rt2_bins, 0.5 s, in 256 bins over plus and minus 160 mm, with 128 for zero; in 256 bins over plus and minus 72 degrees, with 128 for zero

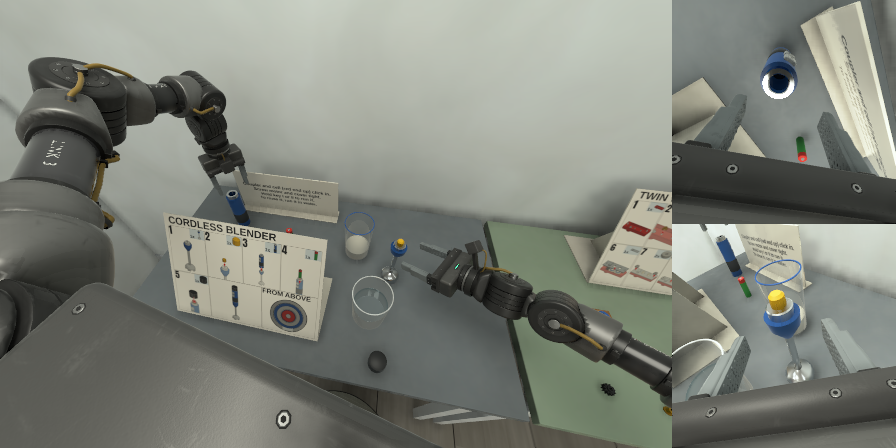R 528 -31 172, 36 87 -34, 92 -39 0, 75. L 563 562 193, 0 -1 -100, 87 -50 0, 75. Base. Head 22 50. Camera 122 29 727, 59 24 -77, 37 -93 0

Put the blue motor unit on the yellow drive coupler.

0 128 128 128 128 128 128 81 129 140 118 129 128 125 81 128 128 128 128 128
